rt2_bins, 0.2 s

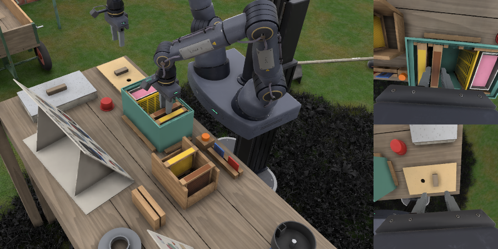R 408 -338 183, 0 0 -100, 11 -99 0, 45. L 411 65 135, 0 0 -100, 11 -99 0, 25. Base. Camera 903 936 1049, -40 -59 -71, -85 52 4

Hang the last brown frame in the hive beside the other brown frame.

0 128 128 128 128 128 128 152 129 131 152 128 128 128 196 128 128 128
